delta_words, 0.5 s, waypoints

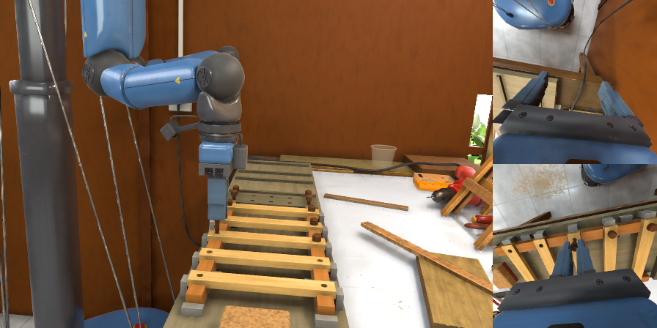R -38 248 680, 1 100 0, 10 0 100, 13. L -63 212 1436, 0 100 -1, 9 1 100, 94. Base. Camera 349, 1 24 97, 100 -4 0

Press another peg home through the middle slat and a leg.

R down 32 tipaway 0 close 13 L right 0 B500500500
